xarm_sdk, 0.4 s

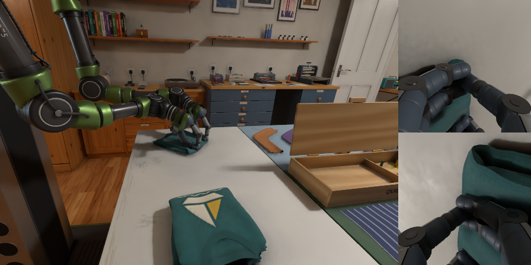R 534 41 17, 50 -16 -85, -79 33 -52, 0, tips 0 -2 144, 12 0 145, -12 2 144. L 582 116 20, 35 -39 -85, 63 -58 52, 0, tips 0 1 145, 12 -2 144, -12 -1 145. Base. Camera 445 -666 362, 13 92 -37, 99 -13 3
right.set_servo_cartesian([534.1, 40.9, 17.5, -148.5, 2.5, -111.5])
right.set_gripper_position(0)
right.move_thumb(0.0, -2.4, 144.2)
right.move_index(11.5, -0.4, 145.1)
right.move_middle(-11.5, 1.9, 144.4)
left.set_servo_cartesian([581.8, 116.4, 19.8, 148.6, 2.3, 45.9])
left.set_gripper_position(0)
left.move_thumb(0.0, 1.5, 144.5)
left.move_index(11.5, -2.4, 144.3)
left.move_middle(-11.5, -0.9, 145.0)
base.move(0.0, 0.0, 0.0)

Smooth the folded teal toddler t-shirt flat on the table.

right.set_servo_cartesian([537.3, 40.2, 38.7, -148.4, 2.4, -111.5])
right.set_gripper_position(2)
right.move_thumb(0.0, 10.8, 137.4)
right.move_index(11.5, -7.9, 140.9)
right.move_middle(-11.5, -3.1, 141.6)
left.set_servo_cartesian([583.3, 115.6, 38.7, 148.8, 2.6, 45.9])
left.set_gripper_position(3)
left.move_thumb(0.0, -11.4, 137.0)
left.move_index(11.5, 4.1, 141.0)
left.move_middle(-11.5, 7.8, 140.5)
base.move(0.1, 0.1, 0.0)
